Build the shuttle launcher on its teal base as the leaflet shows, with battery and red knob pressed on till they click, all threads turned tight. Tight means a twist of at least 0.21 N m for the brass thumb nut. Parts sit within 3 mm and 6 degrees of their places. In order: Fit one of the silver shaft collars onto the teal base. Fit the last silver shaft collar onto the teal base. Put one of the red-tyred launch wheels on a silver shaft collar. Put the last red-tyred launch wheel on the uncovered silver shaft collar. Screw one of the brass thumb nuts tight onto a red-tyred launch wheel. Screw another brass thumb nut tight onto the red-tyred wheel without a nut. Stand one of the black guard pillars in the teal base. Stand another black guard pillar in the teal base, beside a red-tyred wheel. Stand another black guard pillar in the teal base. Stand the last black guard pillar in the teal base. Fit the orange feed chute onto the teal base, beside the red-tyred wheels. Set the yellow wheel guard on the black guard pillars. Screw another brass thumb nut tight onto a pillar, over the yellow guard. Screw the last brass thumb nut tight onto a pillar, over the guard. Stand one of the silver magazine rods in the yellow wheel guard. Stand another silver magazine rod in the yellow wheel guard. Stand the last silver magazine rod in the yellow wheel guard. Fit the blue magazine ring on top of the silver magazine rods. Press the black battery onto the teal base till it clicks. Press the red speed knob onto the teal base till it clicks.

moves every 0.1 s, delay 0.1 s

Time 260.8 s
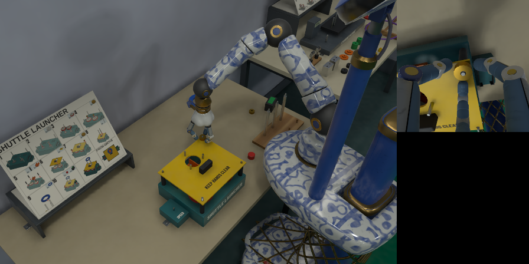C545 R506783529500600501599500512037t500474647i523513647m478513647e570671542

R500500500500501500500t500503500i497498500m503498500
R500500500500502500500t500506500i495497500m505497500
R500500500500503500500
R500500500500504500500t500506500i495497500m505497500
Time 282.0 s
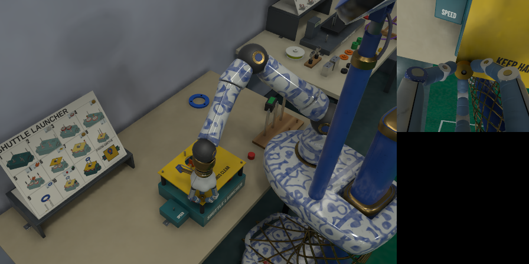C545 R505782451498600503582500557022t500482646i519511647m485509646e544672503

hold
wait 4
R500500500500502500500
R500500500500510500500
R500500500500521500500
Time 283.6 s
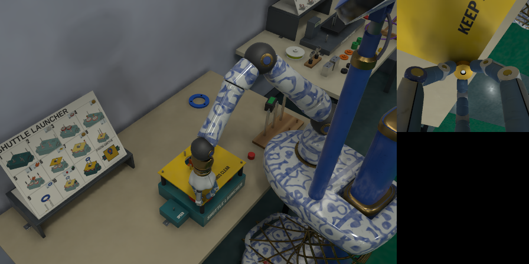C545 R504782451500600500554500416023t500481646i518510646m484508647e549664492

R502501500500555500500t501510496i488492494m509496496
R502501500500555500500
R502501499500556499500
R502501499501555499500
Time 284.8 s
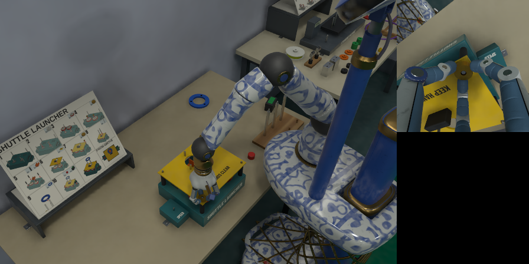C545 R505782452499600501405499531023t500481646i518510646m484509647e556659471

R500501499500555500500
R500500499500555500500t501509496i488494495m509493496
R500500499501555500500
R500501500501556500500t501509496i488496495m508491495
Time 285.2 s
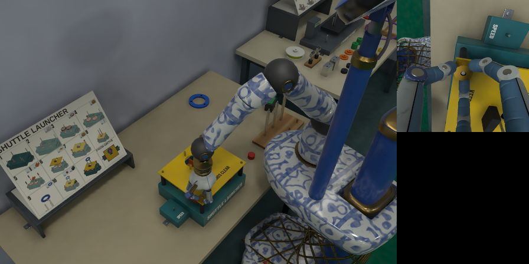C545 R505782451500600500471500596022t500481646i518508646m485511647e559660462

R500501500501556500500
R500500500500555500500
R500500500500555500500
R500501500501555500500t501509496i488496495m509490495
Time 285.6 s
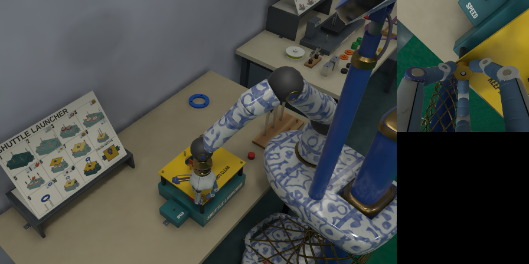C545 R505782451500600500544500590022t500481646i518508646m484510647e561661457

R500501500501554500500
R500500500501554500500
R501501500501556500500e508511475
R501501500501552500500t501509497i489497496e511517466
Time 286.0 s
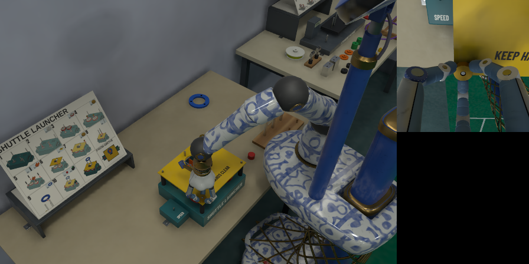C545 R505782451501600500597499526022t500481646i517509646m484510647e563663449

R500500500500531500500e508514474
hold
hold
hold
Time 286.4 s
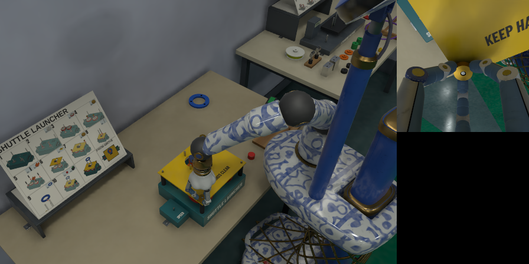C545 R505782451500600499599500487022t500481647i517509646m483509647e566668439

R501501500501499500500t500505498i494498498m505495498
R501501500500494500500t500500499i500499500m501500500e502504495
R500501500500475500500t500499500i501500500m499500500
R500501499500455500500t500499500i502501500m499501500
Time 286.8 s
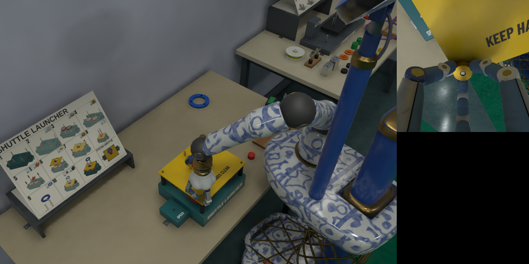C545 R505782451500600500600500496024t500480647i518510646m483510647e567668439

R501500500500446500500t500498500i502501500m498501500e496491514
R501500500500444500500t500497500i502501500m498502500
R501500500499445500500t500495500i504503500m495503500
R500499501499445501500i503502500m496503499
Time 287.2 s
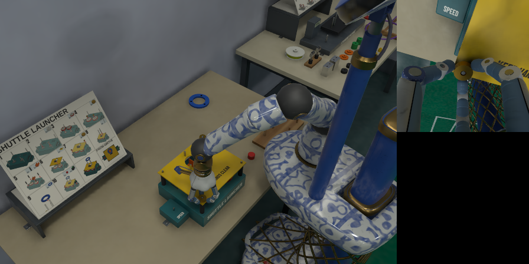C545 R505782451500600500563499578031t500476647i521511647m480511647e564664446

R500499501499445501500t500497500
R500500500500445500500
R500500500500446500500
R500499500499446500500e495496515
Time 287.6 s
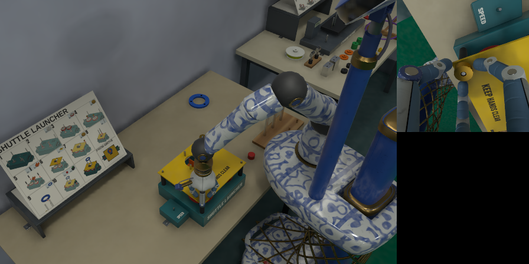C545 R505782451499600500494500600037t500473647i523513647m477513646e563662452

R501499500499445500500
R501500500500446500500
R500500501500446500500
R500500500500446499500
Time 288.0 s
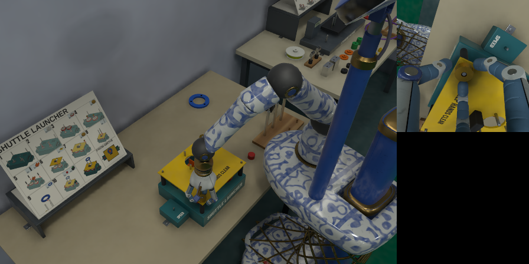C545 R505782451499600500421499562037t500473647i523513647m477514646e560660459

R500500500499445499500
R500500500499445500500
R500499500499446500500
R500499500500446500500
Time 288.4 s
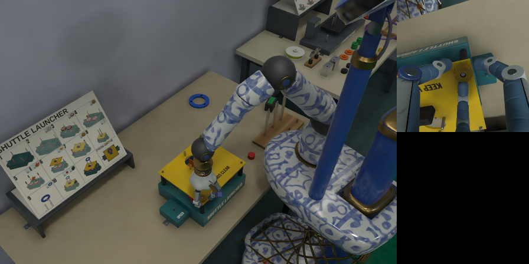C545 R505782451500600500402500481037t500473647i523513647m477514646e557659467

R500500500500445500500
R500500500499446500500
R500500500499445500500
R500500501500446500500e495502513
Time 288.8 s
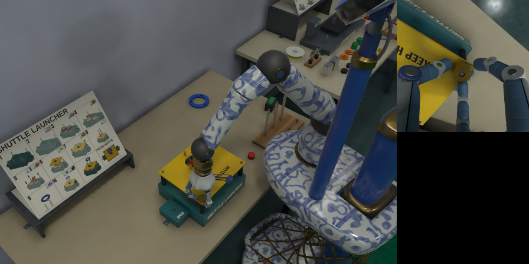C545 R505782451500600500459500409037t500473647i523513647m477514646e554660477

R500500500500446500500
R501499499500446500500
R500499500500446500500
R500500500499445500500
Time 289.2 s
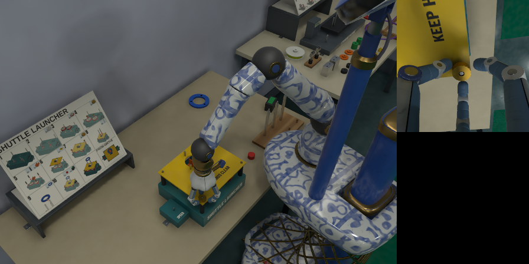C545 R505782451500600500531500405037t500473647i523513647m477514646e552661481

R500500500499446500500
R500500501500445500500
R501500500500445500500e494506514
R500500500499446500500
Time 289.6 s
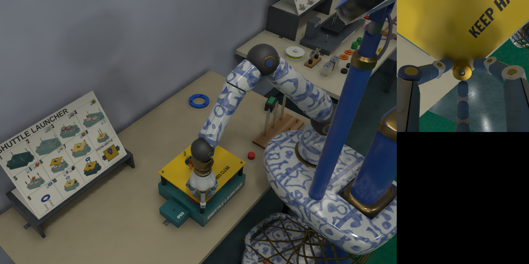C545 R505782451500600501592500461037t500473647i523513647m477514646e549663489

R500500500499446500500
R500500500500446500500
R501500500500446500500
R500499500499449500500
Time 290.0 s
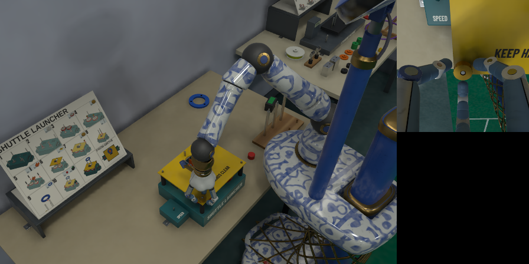C545 R505782451500600501591500542037t500473647i523513647m477514646e547667497

R500500501499469500500
R500500500500490500500
hold
hold
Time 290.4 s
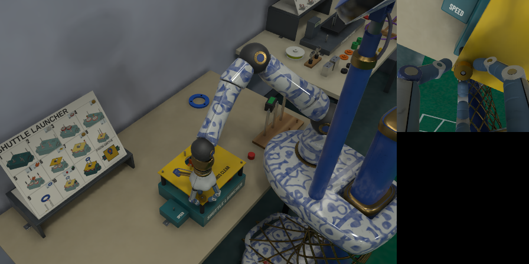C545 R505782451500600501568500573037t500473647i523513647m477514646e545670501

R500500500499502500500t500503500i497499500m502499500
R500499500499503500500t500506500i495498500m504498500
R501499500500503500500
R501500500500503500500t500506500i495497500m504498500
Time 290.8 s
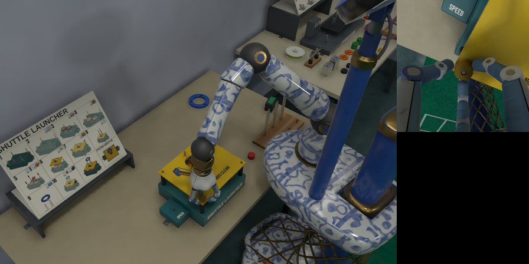C545 R505782451500600500570500571031t500477647i520512647m479512646e545670501

R500500500500507500500t500505500i499500500m504497500
R500500500500514500500t500503500
R500500500500530500500t500500499m504497500
R500500501500546500500i499500499m504498500
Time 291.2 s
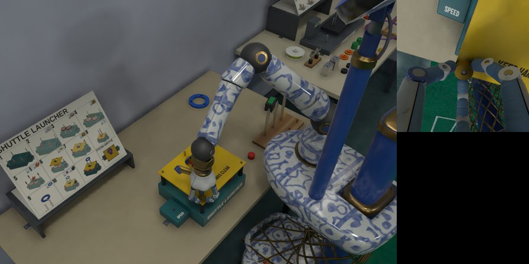C545 R505782451500600500586500550026t500480647i520512647m483509647e546668499

R500500501501553500500m504498500
R501500500501554500500t500506498i495497498m503498498
R500500500500553500500t500510497i491495497m506494496
R500500501500553500500t500512496i488493495m509492494
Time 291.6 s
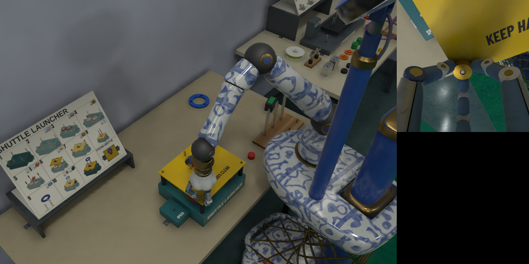C545 R505782451500600500598500481024t500479647i518511646m485510647e548665493

R501500501500554500500i490493495
R501500501501554500500
R501500501501554500500i492492496
R501500500501554499500i493492496
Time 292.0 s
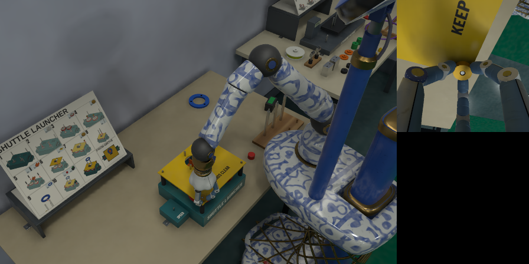C545 R504782451499600500543501410022t500480647i516511646m485509646e551661484

R502500500500554499500
R502500501500554500500
R502500500501554500500
R502500500501553499500
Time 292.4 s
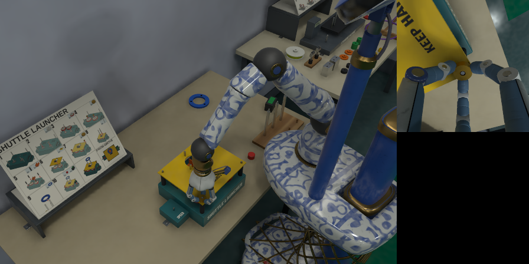C545 R504782451499600500471500404022t500480647i516511646m484510647e553660479

R502500500500553500500i493491496m510491494
R502500500500554500500
R502500499500554499500
R502500499501553499500e506500481
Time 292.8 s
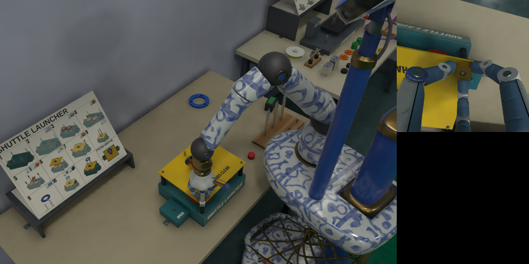C545 R504782452500600500410500457023t500480647i516511646m484509647e555659473

R502500499501554500500
R502500499500554500500
R502500499500553500500
R501500498501554500500
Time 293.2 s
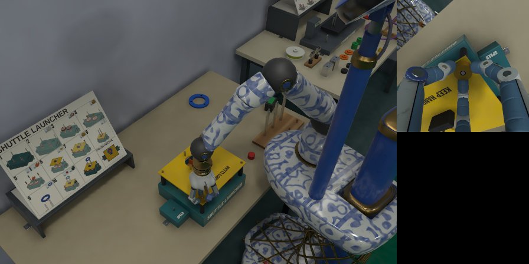C545 R505782452500600500407501538022t500480647i517511646m485509646e558659465

R501500498501554500500
R501500498500554500500
R501500499500554500500
R500500499501553500500
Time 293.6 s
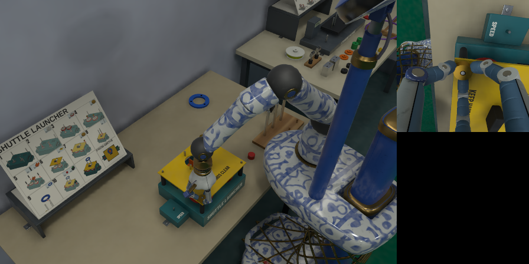C545 R505782452500600499466501594022t500480647i517511646m485509646e560660458

R500500499501553500500e507506479
R500500499500554500500
R500500499500554500500
R499500499501554500500i494491496m508491495
